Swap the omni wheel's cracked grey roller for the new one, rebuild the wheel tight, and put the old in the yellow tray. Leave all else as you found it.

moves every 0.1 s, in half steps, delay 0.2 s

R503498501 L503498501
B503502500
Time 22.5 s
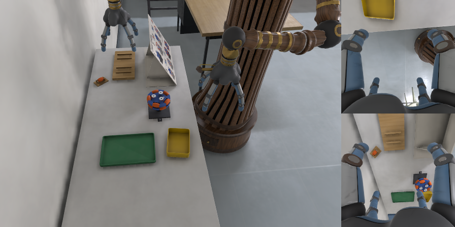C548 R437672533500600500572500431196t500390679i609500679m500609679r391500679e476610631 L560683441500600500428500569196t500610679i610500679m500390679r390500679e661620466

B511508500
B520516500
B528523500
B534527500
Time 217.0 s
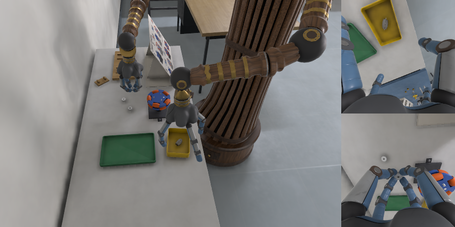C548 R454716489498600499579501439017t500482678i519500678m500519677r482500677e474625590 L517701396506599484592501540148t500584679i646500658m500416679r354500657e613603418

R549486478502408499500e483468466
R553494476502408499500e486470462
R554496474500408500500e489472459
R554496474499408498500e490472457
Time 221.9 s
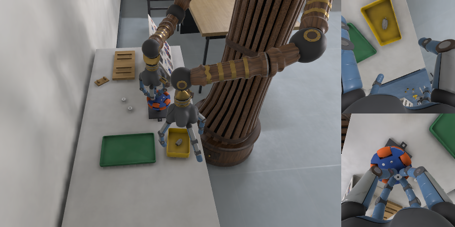C548 R483716474501600500403501525017t500483678i518501677m499519678r481500678e515656574 L517701396506599484592501540148t500584679i646500658m500416679r354500657e613603418

R503496501500602500500t501510494i484501491m499484491r516499491
R503496501498586501500t500504498i493500497m499493497r507500497
R503496503498564501500t500499500i501500500m499500500r499500500e507500491
R503498503500536500500t500499500m499501500
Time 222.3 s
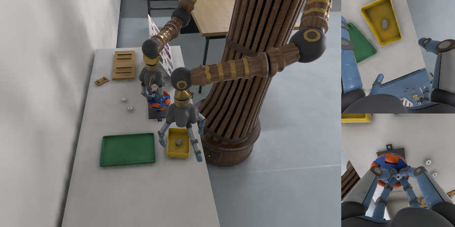C548 R483716474500600500449500586017t500483678i518500677m500519678r482500678e522658571 L517702396506599484592501540148t500584679i646500658m500416679r354500657e613603418

R501498502t500499499i501501499m499502499r498499499
R501498502t500499499r498500500
Rt500499500
R501498502501498502500
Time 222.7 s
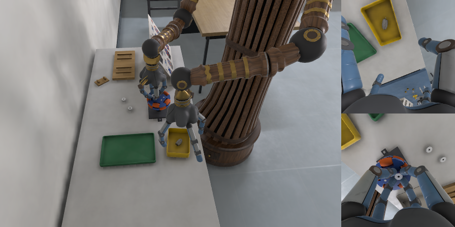C548 R483716474500600500470500595021t500481678i521500678m499522678r480500677e522658571 L517701396506599484592501540148t500584679i646500658m500416679r354500657e613603418

R501492502501464502500
R501486504500422500500m500499500
R501488504500402500500e466488506
R501494502500398500500e462486506
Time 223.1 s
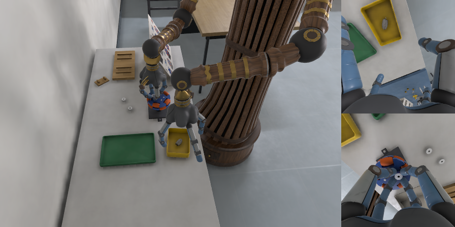C548 R483715474499600500451500587023t500480678i521501678m499522677r479500678e520658572 L517702396506599484592501540148t500584679i646500658m500416679r354500657e613603418

R499498503500398500500t500498501i501499501m500500501
R501498502502398499500m501501501r499500501e462480506
R501498504502398499500i502499501m501502501r498500501
R499498503499398498500t500499500e455476506
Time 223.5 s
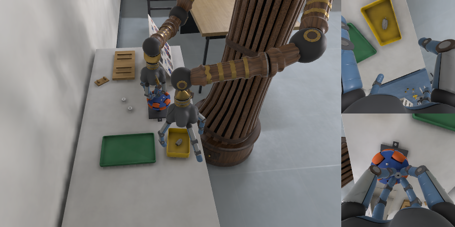C548 R483714474499600500404499526023t500479678i521500678m499522678r479500678e513655574 L517701396506599484592501540148t500584679i646500658m500416679r354500657e613603418

R501498502499396498500t500499500
R501498502502394499500
R501498502502394499500e448466502
R501498502499394498500
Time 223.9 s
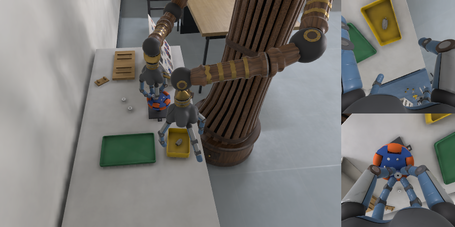C548 R483714474499600500414499448026t500477679i523500679m500523679r477500679e505651577 L517702396506599484592501540148t500584679i646500658m500416679r354500657e613603418

R499496503499394498500
R501496502500392500500e448458498
R501498502500392500500
R501498502502394499500
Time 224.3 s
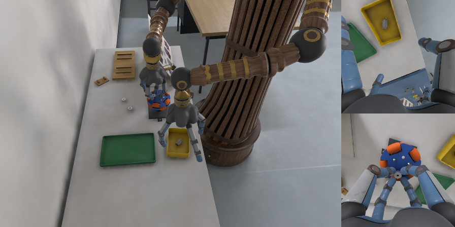C548 R483714474499600500470500404026t500477679i523500679m500523679r477500679e497645579 L517702396506599484592501540148t500584679i646500658m500416679r354500657e613603418

R501498502502394499500e452452490
R501496502501396497500
R501496502499398498500
R503498501499398498500
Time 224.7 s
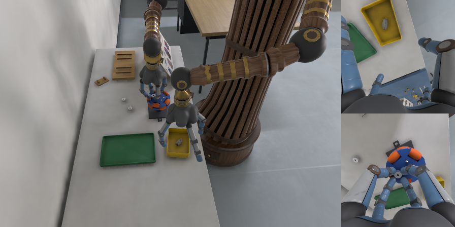C548 R483714474499600500560501420027t500477679i523500679m500523679r477500679e483633579 L517702396506599484592501540148t500584679i646500658m500416679r354500657e613603418

R503498503500398500500e464452483
R501498502500398500500
R501496502500398500500
R503496501502400499500
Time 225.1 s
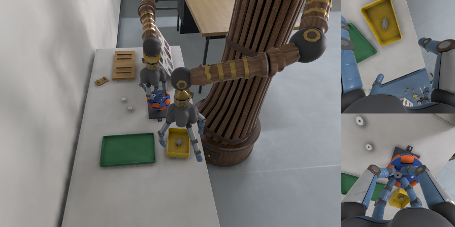C548 R483714474499600500599501487027t500477679i523500679m500523679r477500679e475623577 L517701396506599484592501540148t500584679i646500658m500416679r354500657e613603418

R503498501502402499500
R501502502499402498500e480460480
R501506502499404498500t500501500i499500500m500499500r501500500
R501504502500418500500t500505500i495500500m500495500r505500500
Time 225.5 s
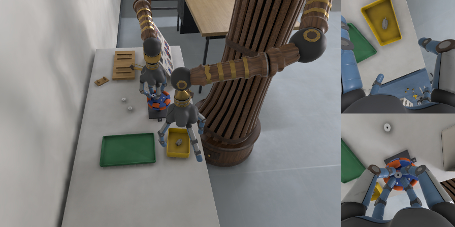C548 R483714474499600500580500560027t500477679i523500679m500523679r477500679e470614574 L517702396506599484592501540148t500584679i646500658m500416679r354500657e613603418

R503504501500436500500
R503502501500460500500t500504500i495500500m500495500r505500500
Rt500504497i494500496m500494496r506500496
Rt500509494i486500491m500486491r513500491
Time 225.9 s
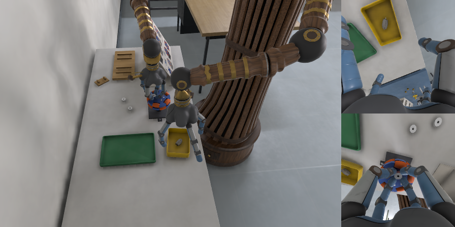C548 R483716474499600500534500594020t500481679i520500679m500520679r480500679e468609571 L517701396506599484592501540148t500584679i646500658m500416679r354500657e613603418

Rm500487492r513500492
Rt500509495i486500492
R501496502500530500500
R503496501500570500500e512524504
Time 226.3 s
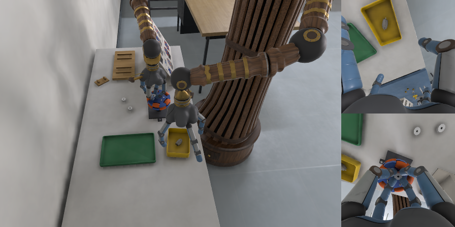C548 R483716474500600500532500595017t500482678i519500678m500519678r482500678e468609571 L517702396506599484592501540148t500584679i646500658m500416679r354500657e613603418

R503496501498592501500t500509495i486500492m500487493r513499493
R503496501498598501500t500511494i484501491m499485491r515499491
R501496502500600500500t500513492i480501488m499482489r518498489e524538506
R501496502500600500500
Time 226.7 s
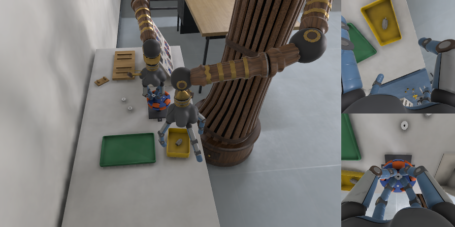C548 R483716474500600500576500565017t500482678i519499678m501518678r482501678e471617575 L517702396506599484592501540148t500584679i646500658m500416679r354500657e614603418

R503496501500602500500
R503496503500602500500
R503496503501602502500e530538500
R503496501501602502500
